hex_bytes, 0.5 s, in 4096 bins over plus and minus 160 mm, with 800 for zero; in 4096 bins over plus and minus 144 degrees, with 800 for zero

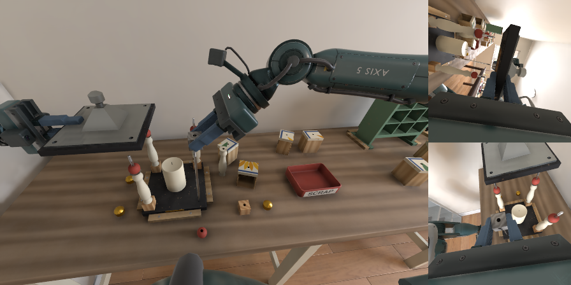R -37 215 277, -74 67 -8, -12 -1 99, 28. L -296 208 315, 99 1 11, 1 -100 0, 16. Base. Head -7 39. Camera 457, 0 63 78, 100 0 0

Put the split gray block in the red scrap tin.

4F988A3748047F97FCCDB800800800800800800E4F800800800800800
